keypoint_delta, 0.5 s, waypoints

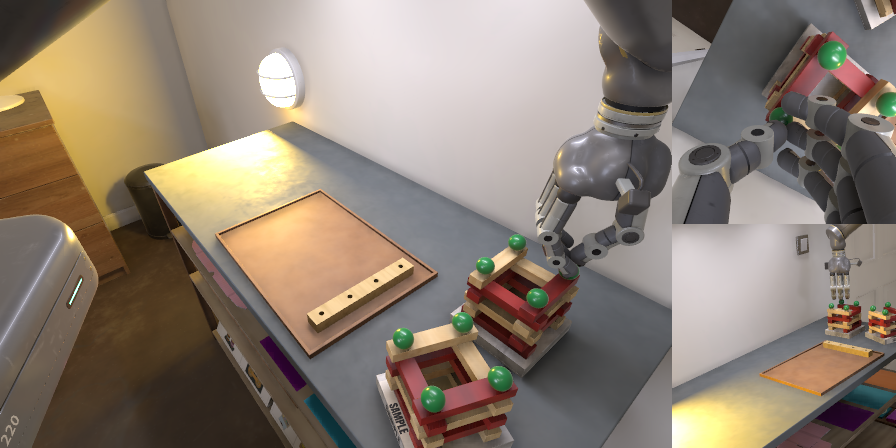R 304 363 398, 0 100 0, -94 0 34, 0, tips 0 -9 175, 30 6 177, 0 10 179, -30 5 177. Base. Camera 531, -4 60 80, 100 6 0

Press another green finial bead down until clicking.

R458492555t500506497i500499499m500492497r500499499 B500500500
